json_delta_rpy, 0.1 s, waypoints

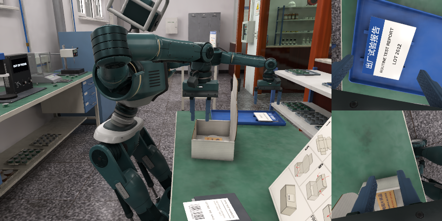R 353 -222 210, 0 0 -100, -99 -15 0, 36. L 586 446 101, 0 -1 -100, -98 -21 1, 110. Base. Camera 513 -998 478, -32 90 -30, 94 33 -2

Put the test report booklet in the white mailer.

{"right": {"position": {"x": 0.1, "y": -0.1, "z": -0.1}, "rotation": {"roll": 0.0, "pitch": 0.2, "yaw": 0.1}}, "left": {"position": {"x": 0.2, "y": -0.5, "z": -0.4}, "rotation": {"roll": 0.1, "pitch": -0.1, "yaw": 0.0}}, "base": {"forward": 0.4, "left": 0.3, "turn_left": 0.0}}
